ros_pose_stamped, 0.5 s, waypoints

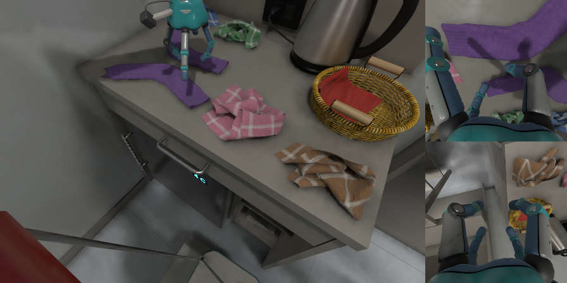R 360 -198 283, 33 8 -94, 82 48 33, 59, tips 0 -36 123, 37 0 123, 0 36 123, -37 0 123. L 493 315 188, 0 -1 -100, -46 89 0, 42, tips 0 28 123, 96 0 109, 0 -28 123, -96 0 109. Base. Head 31 54. Camera 138 38 464, 50 30 -81, 52 -85 0
right_pose: {position: {x: 0.3598, y: -0.1984, z: 0.2833}, orientation: {x: 0.497, y: 0.850, z: 0.120, w: 0.126}}
right_gripper: {position: 0.0591}
right_thumb: {thumb_x: 0.0000, thumb_y: -0.0364, thumb_z: 0.1234}
right_index: {index_x: 0.0369, index_y: 0.0000, index_z: 0.1227}
right_middle: {middle_x: 0.0000, middle_y: 0.0361, middle_z: 0.1229}
right_ring: {ring_x: -0.0369, ring_y: 0.0000, ring_z: 0.1227}
left_pose: {position: {x: 0.4930, y: 0.3149, z: 0.1879}, orientation: {x: 0.239, y: -0.971, z: 0.002, w: 0.003}}
left_gripper: {position: 0.0424}
left_thumb: {thumb_x: 0.0000, thumb_y: 0.0277, thumb_z: 0.1230}
left_index: {index_x: 0.0958, index_y: 0.0000, index_z: 0.1085}
left_middle: {middle_x: 0.0000, middle_y: -0.0281, middle_z: 0.1233}
left_ring: {ring_x: -0.0958, ring_y: 0.0000, ring_z: 0.1085}
base: {forward: 0.0000, left: 0.0000, turn_left: 0.000}
head: {pan: 0.548, tilt: 0.951}

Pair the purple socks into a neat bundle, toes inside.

right_gripper: {position: 0.0592}
right_thumb: {thumb_x: 0.0000, thumb_y: -0.0364, thumb_z: 0.1233}
right_index: {index_x: 0.0372, index_y: 0.0000, index_z: 0.1227}
right_middle: {middle_x: 0.0000, middle_y: 0.0365, middle_z: 0.1230}
right_ring: {ring_x: -0.0372, ring_y: 0.0000, ring_z: 0.1227}
left_pose: {position: {x: 0.5395, y: 0.3013, z: 0.1897}, orientation: {x: -0.055, y: -0.998, z: 0.000, w: 0.003}}
left_gripper: {position: 0.0425}
left_thumb: {thumb_x: 0.0000, thumb_y: 0.0281, thumb_z: 0.1231}
left_index: {index_x: 0.0961, index_y: 0.0000, index_z: 0.1083}
left_middle: {middle_x: 0.0000, middle_y: -0.0282, middle_z: 0.1233}
left_ring: {ring_x: -0.0961, ring_y: 0.0000, ring_z: 0.1083}
